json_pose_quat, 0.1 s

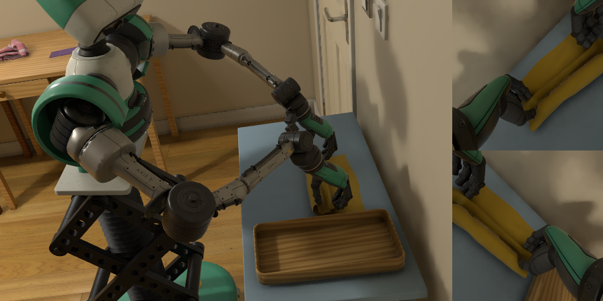R 553 -88 793, -16 -2 -99, 97 18 -17, 26, tips 15 26 125, 21 67 125, 4 67 125, -13 66 121, -27 68 109. L 546 106 794, -17 1 -99, -98 10 17, 25, tips 15 -26 124, 21 -66 125, 4 -67 125, -13 -67 122, -28 -68 109. Base. Camera 474 -1119 1673, -12 82 -55, 99 4 -16
{"right": {"position": [0.553, -0.088, 0.793], "rotation": [0.057, -0.638, -0.766, 0.060], "gripper": 0.026, "thumb": [0.015, 0.026, 0.125], "index": [0.021, 0.067, 0.125], "middle": [0.004, 0.067, 0.125], "ring": [-0.013, 0.066, 0.121], "little": [-0.027, 0.068, 0.109]}, "left": {"position": [0.546, 0.106, 0.794], "rotation": [0.058, 0.668, -0.739, -0.061], "gripper": 0.025, "thumb": [0.015, -0.026, 0.124], "index": [0.021, -0.066, 0.125], "middle": [0.004, -0.067, 0.125], "ring": [-0.013, -0.067, 0.122], "little": [-0.028, -0.068, 0.109]}, "base": [0.000, 0.000, 0.000]}

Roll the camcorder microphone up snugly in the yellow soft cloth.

{"right": {"position": [0.549, -0.087, 0.816], "rotation": [0.055, -0.634, -0.769, 0.051], "gripper": 0.024, "thumb": [0.015, 0.027, 0.124], "index": [0.020, 0.067, 0.125], "ring": [-0.012, 0.067, 0.121], "little": [-0.027, 0.069, 0.109]}, "left": {"position": [0.542, 0.104, 0.816], "rotation": [0.055, 0.665, -0.743, -0.050], "index": [0.021, -0.067, 0.125]}}
